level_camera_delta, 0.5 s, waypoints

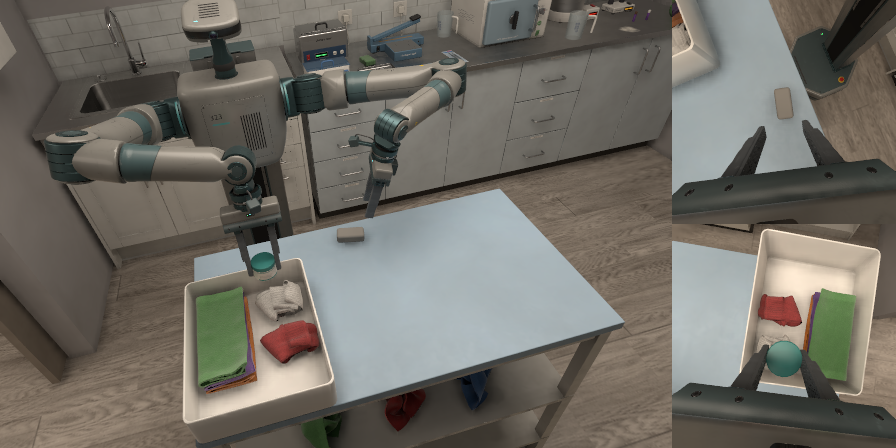R -228 741 704, 6 97 -23, -97 0 -26, 55. L 37 790 975, -24 97 -1, -1 0 100, 67. Base. Camera 1761, -5 66 75, 100 7 0

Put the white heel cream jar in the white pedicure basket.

R464514284499500500497 L467519502500502500500 B500500500
